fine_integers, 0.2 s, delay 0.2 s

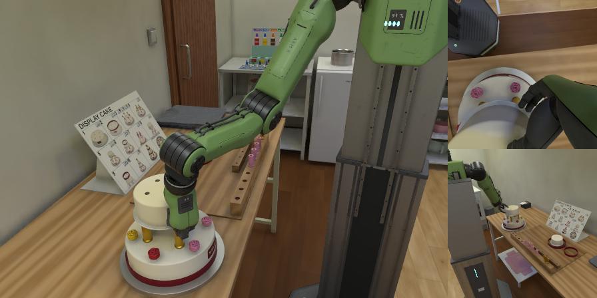R 449 -400 196, -40 -72 -57, 30 49 -82, 59, tips 14 9 125, 23 82 126, 6 84 126, -10 43 56. Base. Camera 958 22 676, -78 -44 -44, -48 88 -3
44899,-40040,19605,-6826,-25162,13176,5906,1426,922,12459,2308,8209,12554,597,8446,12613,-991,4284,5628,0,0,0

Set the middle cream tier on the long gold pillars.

44904,-39572,19277,-7022,-25092,13111,4431,1660,4045,11941,2198,6657,12357,575,6595,12170,-991,4306,5696,-4,0,-1
